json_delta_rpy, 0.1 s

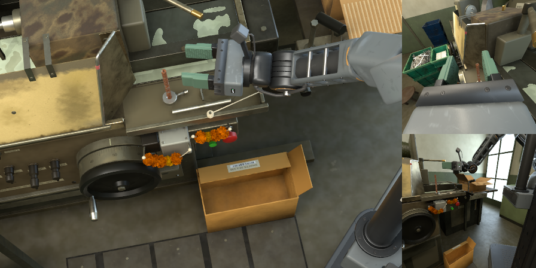R 2 626 1062, -49 87 1, 87 49 1, 50. Camera -461 198 2188, 29 27 -92, 57 -82 -6

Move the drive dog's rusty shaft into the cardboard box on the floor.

{"arm": {"position": {"x": -0.1, "y": -0.3, "z": -2.9}}}
